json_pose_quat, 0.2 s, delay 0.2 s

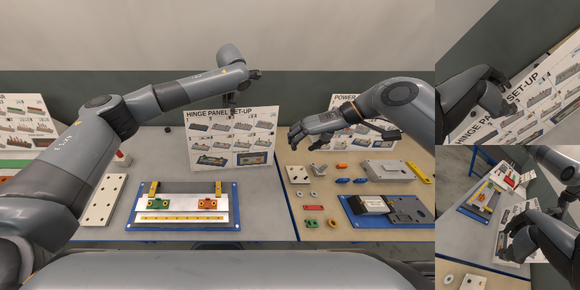R 418 -285 281, 0 1 -100, 18 98 0, 38, tips 17 20 123, 26 74 125, 6 74 124, -15 73 121. L 635 -63 263, -27 -3 -96, -96 4 27, 40, tips 17 -19 124, 26 -75 125, 6 -75 124, -15 -75 121. Base. Head 0 52. Camera 125 0 664, 61 0 -79, 0 -100 0
{"right": {"position": [0.418, -0.285, 0.281], "rotation": [0.001, -0.093, -0.996, -0.002], "gripper": 0.038, "thumb": [0.017, 0.020, 0.123], "index": [0.026, 0.074, 0.125], "middle": [0.006, 0.074, 0.124], "ring": [-0.015, 0.073, 0.121]}, "left": {"position": [0.635, -0.063, 0.263], "rotation": [0.108, 0.687, -0.713, -0.086], "gripper": 0.040, "thumb": [0.017, -0.019, 0.124], "index": [0.026, -0.075, 0.125], "middle": [0.006, -0.075, 0.124], "ring": [-0.015, -0.075, 0.121]}, "base": [0.000, 0.000, 0.000], "head": [0.000, 0.909]}

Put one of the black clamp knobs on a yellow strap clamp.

{"right": {"gripper": 0.037, "index": [0.026, 0.075, 0.124], "ring": [-0.015, 0.074, 0.121]}, "left": {"position": [0.631, -0.063, 0.248], "middle": [0.006, -0.074, 0.124], "ring": [-0.016, -0.075, 0.121]}}
